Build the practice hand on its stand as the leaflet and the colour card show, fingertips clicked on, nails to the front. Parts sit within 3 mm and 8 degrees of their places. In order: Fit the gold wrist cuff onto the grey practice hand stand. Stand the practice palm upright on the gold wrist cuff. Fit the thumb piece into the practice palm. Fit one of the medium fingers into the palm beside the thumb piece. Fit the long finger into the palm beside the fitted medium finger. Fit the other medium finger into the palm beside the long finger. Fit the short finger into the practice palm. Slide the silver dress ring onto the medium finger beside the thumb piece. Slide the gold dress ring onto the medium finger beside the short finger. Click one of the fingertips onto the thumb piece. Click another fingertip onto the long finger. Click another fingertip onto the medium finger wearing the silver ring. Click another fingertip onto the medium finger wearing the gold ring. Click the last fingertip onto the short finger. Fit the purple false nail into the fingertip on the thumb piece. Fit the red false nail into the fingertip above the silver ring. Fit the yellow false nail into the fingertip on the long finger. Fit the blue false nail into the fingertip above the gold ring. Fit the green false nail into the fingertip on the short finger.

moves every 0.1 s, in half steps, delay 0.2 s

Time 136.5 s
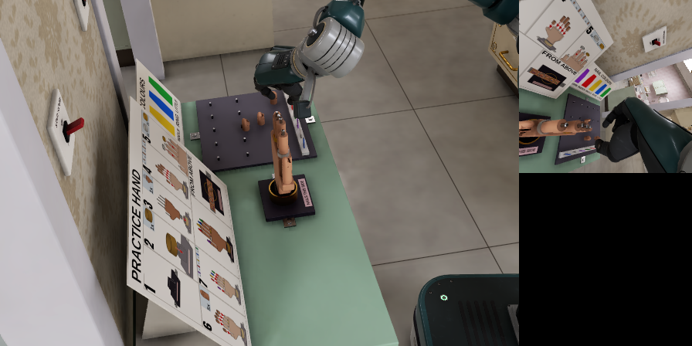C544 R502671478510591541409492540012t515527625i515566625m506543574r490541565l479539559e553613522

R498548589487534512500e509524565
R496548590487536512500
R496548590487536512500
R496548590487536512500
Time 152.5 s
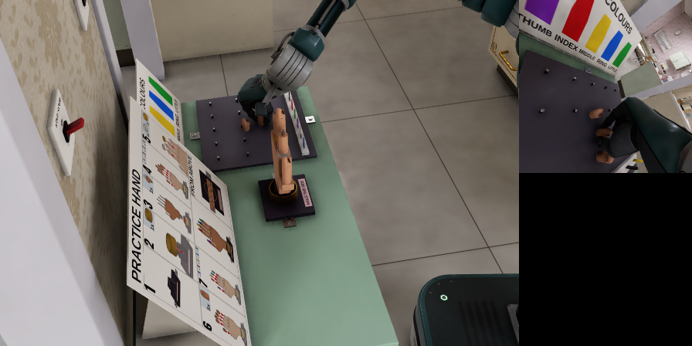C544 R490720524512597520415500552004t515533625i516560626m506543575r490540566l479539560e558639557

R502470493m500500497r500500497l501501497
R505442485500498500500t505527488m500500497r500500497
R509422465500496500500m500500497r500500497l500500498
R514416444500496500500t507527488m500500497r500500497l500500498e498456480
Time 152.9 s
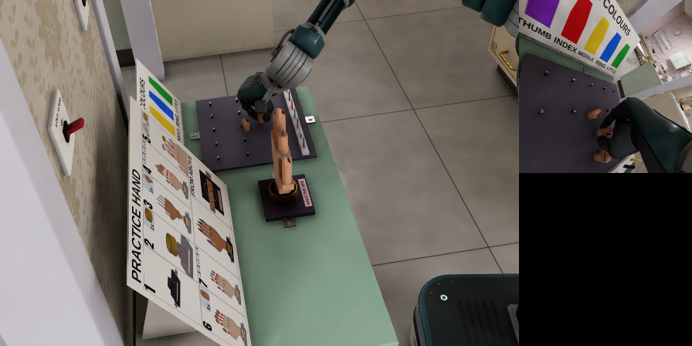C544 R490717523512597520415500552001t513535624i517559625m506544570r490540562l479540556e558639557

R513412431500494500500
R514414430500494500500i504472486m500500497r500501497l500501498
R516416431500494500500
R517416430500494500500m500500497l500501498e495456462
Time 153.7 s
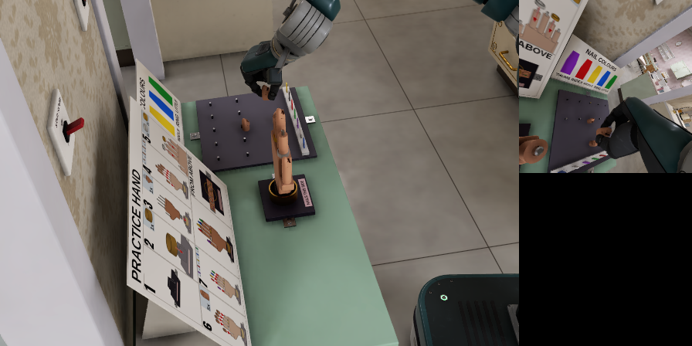C544 R495682498510597521411500545001t517535624i516559625m507544564r490541557l478541551e558621546

R516416431501494499500t502527488r500502499e501458448
R516416428500494500500
R516418423500494500500
R516430420500494500500
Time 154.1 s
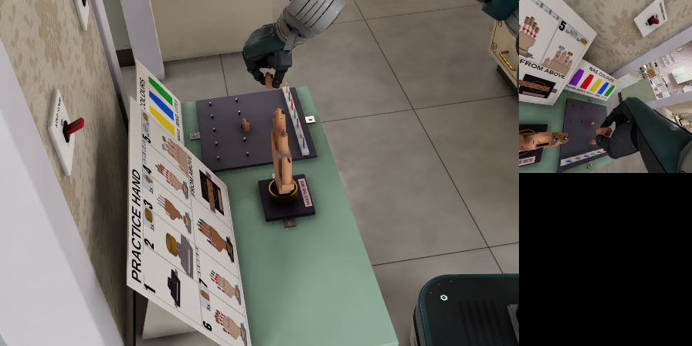C544 R498665485510597521409500541002t517535624i516559625m507545563r490543556l478542551e557613537

R518460410500492500500
R520494403500492500500e490492427
R519536412500492500500e484508433
R514562430e481522450
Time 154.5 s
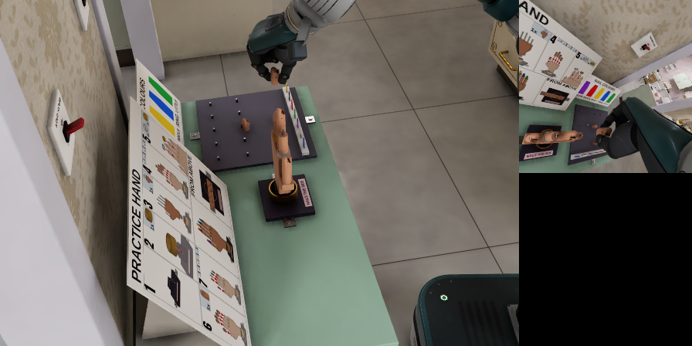C544 R501654470509597521407500537002t517535624i516559625m507545563r490543556l478542551e557607524

R507570461500496500500
R503558486
R503532497
R504510499
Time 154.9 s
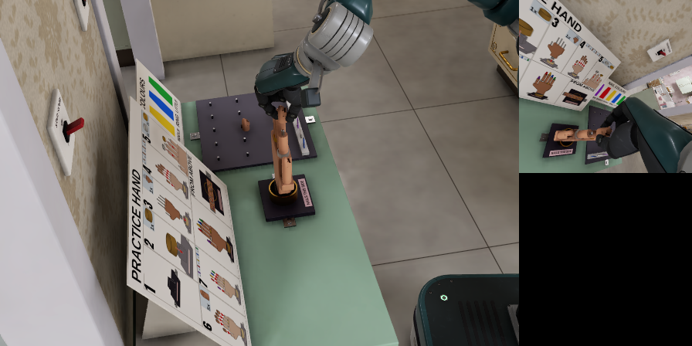C544 R503665455508597522406500533002t517535624i516559625m507545563r490543556l478542551e554610513

hold
hold
R501500499
R499502499504500504500
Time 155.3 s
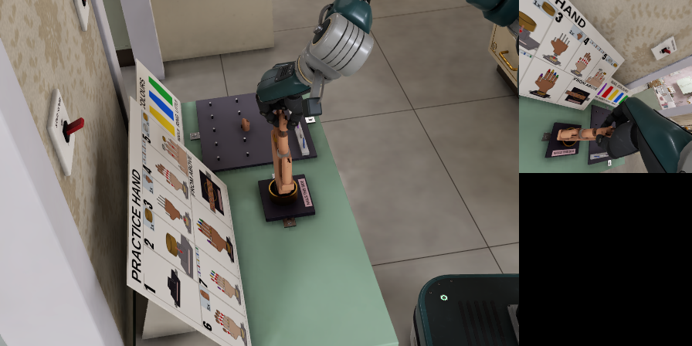C544 R503668455508597522406500533002t517535624i516559625m507545563r490543556l478542551e553612514

R499504499507500507500
R501504499507500505500
R501506499
R501506499
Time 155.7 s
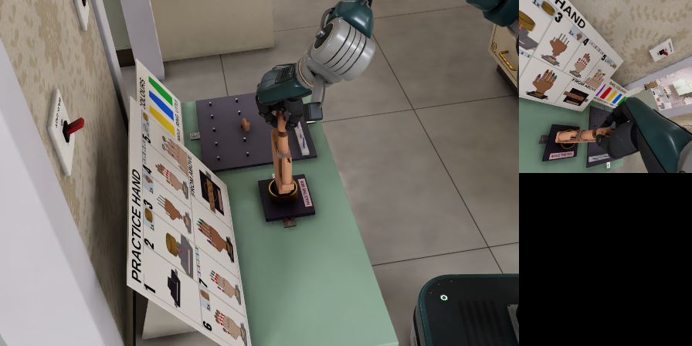C544 R503669455505597525406497533002t517535624i516559625m507545563r490543556l478542551e553612513

R501508499500498500500
R504506499500488500500
R504504499500478500500
R504500499500480500500
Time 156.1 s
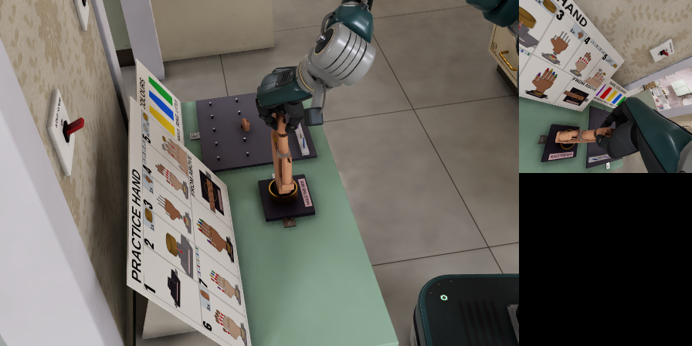C544 R503670456505597526405496532002t517535624i516559625m507545563r490543556l478542551e552613512

hold
hold
R501504499
R501506499
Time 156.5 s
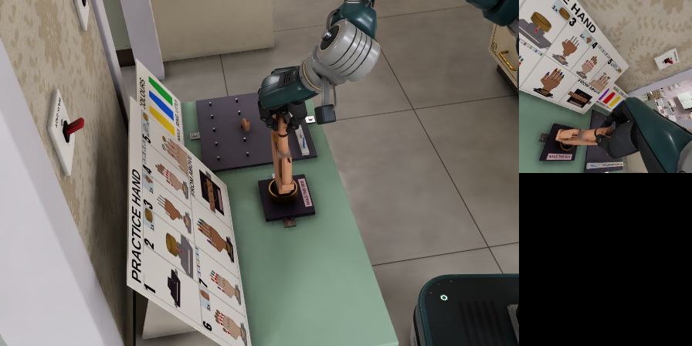C544 R503670456502597526402496522002t517535624i516559625m507545563r490543556l478542551e553613515

R501510499
R503510497t501526488
R503510497
R501512499
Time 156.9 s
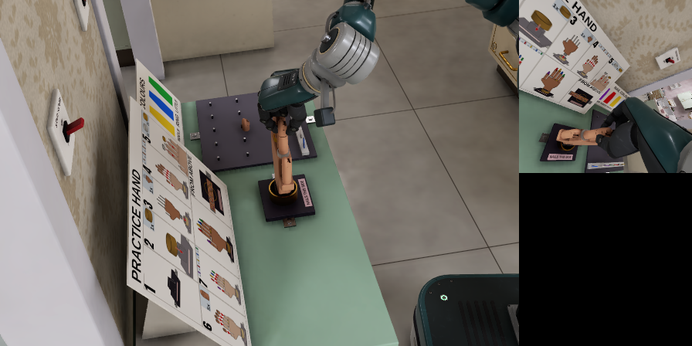C544 R503672456502597526402496522002t517535624i516559625m507545563r490543556l478542551e552613515

R501510499500500500500
Re501498499
hold
R503508500
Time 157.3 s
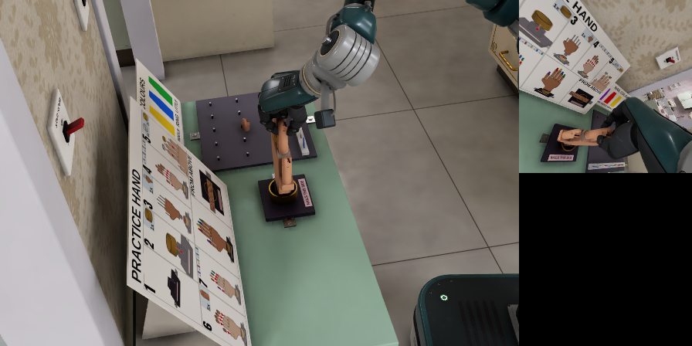C544 R503672455502597526402496522002t515535624i516559625m507545563r490543556l478542551e552614515

R501500499500500500500
hold
Rt504527489
hold
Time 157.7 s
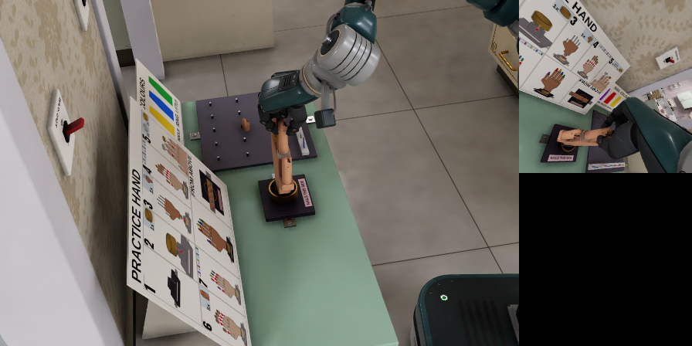C544 R502672455501597526403496522002t515535624i516559625m507545563r490543556l478542551e552613515

hold
R501500499
hold
hold
R503500497
hold
R501500499
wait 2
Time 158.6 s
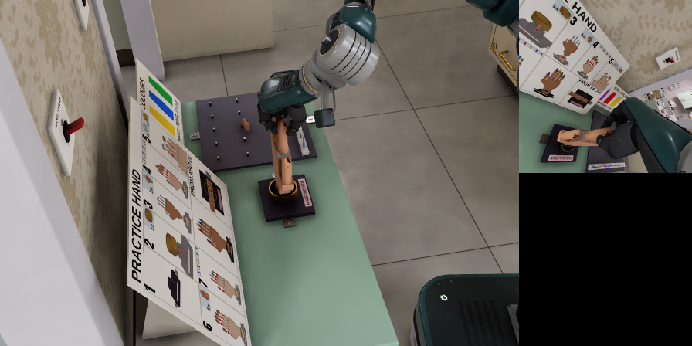C544 R502672455502597526403496522002t515534624i516559625m507545563r490543556l478542551e553613515

Rt504524491i504477490
Rt501510497i501490497
Rt500499500i500501500
Rt500499500
Rt500499500i500501500
Rt500498500i500502500
Rt500496500i500504500m500500501
Rt500495500i500505500m500500502r500499502l500500503
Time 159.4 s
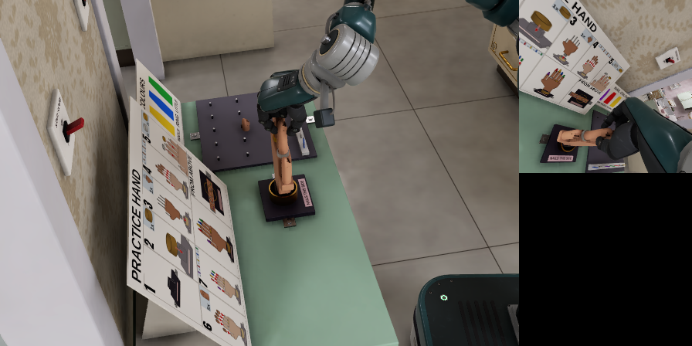C544 R502672455502597526402496522006t515532624i516561625m507545563r490543556l478542551e553613515

Ri499504500m500499507r500498506l500499504
Rt500499500m500499505r500498504l501498506
R503496497m500498505r500498506l501499503
R504478499m500499504r500499505l500500502
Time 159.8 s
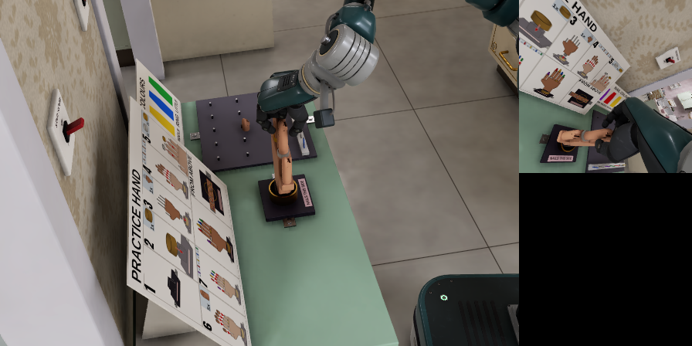C544 R502672455502597526403496522013t515527624i515566625m507544567r490542559l478541554e553613515

R504454499r500499505l500500502
R501426510500494500500r500500502
R495410524497488500500m499501502r500500501
R488418549494480500500e526476566
